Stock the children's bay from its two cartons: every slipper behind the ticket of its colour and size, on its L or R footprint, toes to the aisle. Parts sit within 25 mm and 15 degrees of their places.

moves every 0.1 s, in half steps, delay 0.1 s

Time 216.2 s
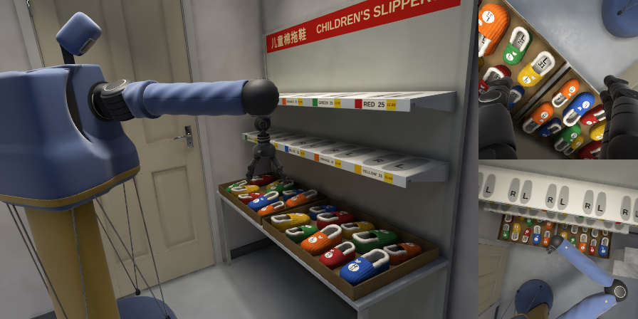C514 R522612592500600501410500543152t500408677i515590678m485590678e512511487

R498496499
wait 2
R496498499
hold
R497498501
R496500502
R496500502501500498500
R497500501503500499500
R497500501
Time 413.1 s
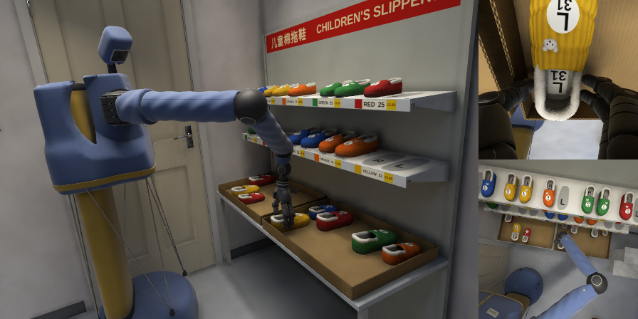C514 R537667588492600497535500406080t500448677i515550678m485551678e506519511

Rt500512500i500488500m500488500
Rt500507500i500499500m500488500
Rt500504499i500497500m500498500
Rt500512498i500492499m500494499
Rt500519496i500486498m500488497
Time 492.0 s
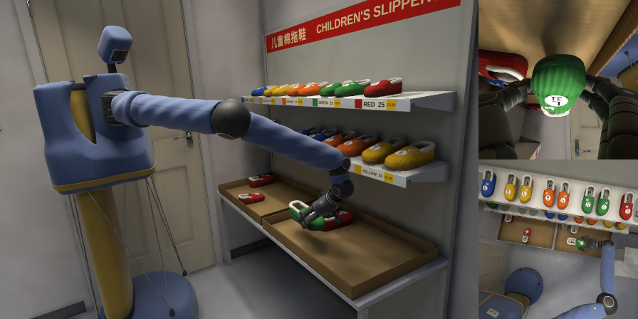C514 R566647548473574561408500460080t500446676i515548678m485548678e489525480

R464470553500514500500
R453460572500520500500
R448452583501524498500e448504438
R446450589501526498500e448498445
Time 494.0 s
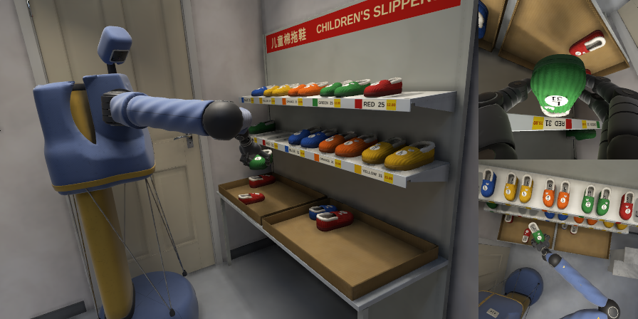C514 R513601638532574559412499548080t500446676i515548678m485548678e488523479

R449454584500524500500e572480618
R454458578500522500500e572478625
R456460574500520500500e566466633
R460464569498518499500e561450641
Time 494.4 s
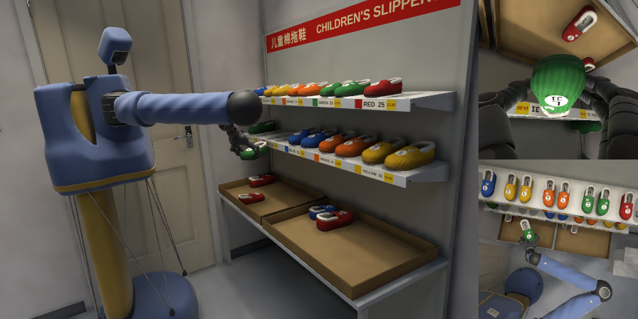C514 R503592655541574553422499562080t500446676i515548678m485548678e504517507

R460460565498518499500e552436650
R460462565498518499500e543432653
R460466565498518499500
R462472562497518501500
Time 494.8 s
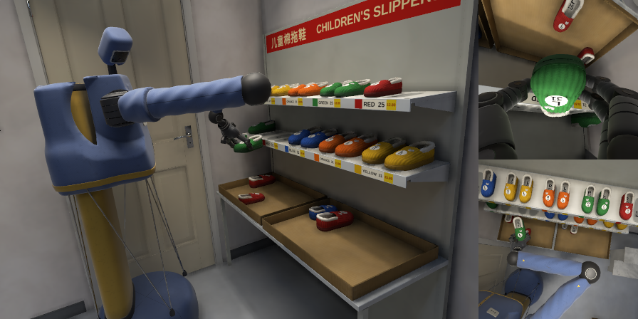C514 R495585669548574547431499572080t500446676i515548678m485548678e513502540

R462468562499520502500
R462462566500520500500e489410660
R459462566498520499500e472382660
R460462565498520499500e453372652
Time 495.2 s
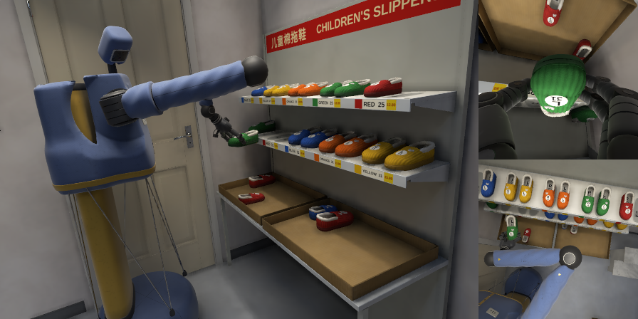C514 R488578683554574540441499581080t500446676i515548678m485548678e511482575

R460464565498520499500e441380642
R468464568497518501500e431390625
R482468572499518502500e427396603
R512474571500514500500e430404573
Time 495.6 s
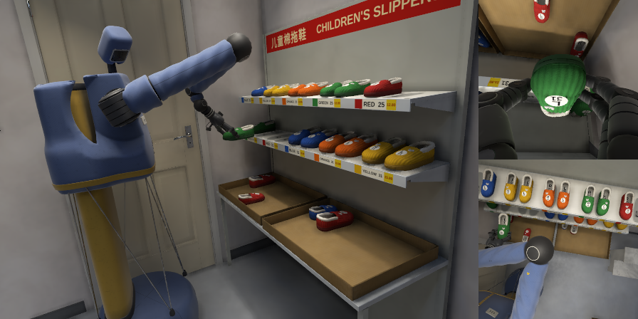C514 R482571697559574531454499589080t500446676i515548678m485548678e497456604

R551486564500508500500e442416535
R582496557e468446504
R597500550502500501500e501494484
R600504545e526528477
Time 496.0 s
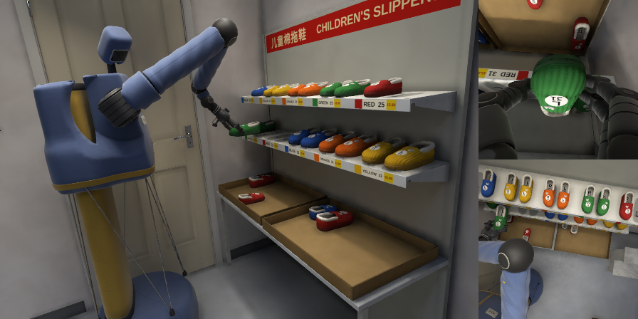C514 R497570710561574528458500591080t500446676i515548678m485548678e488444609

R600508545e541554472
R599506546e542564478
R597506545e533558487
R590506542e525546495
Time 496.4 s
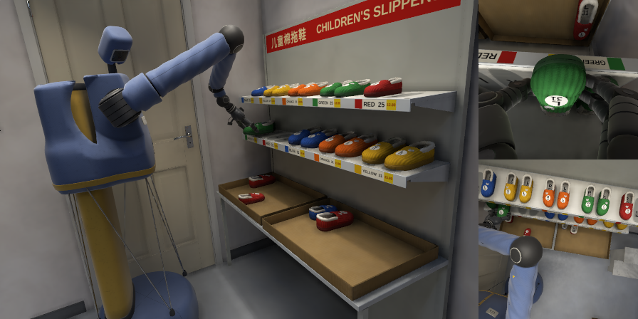C514 R519572720560575528458500591080t500446676i515548678m485548678e495454606

R576512538e519540501
R557516527
R536518515
R519514508
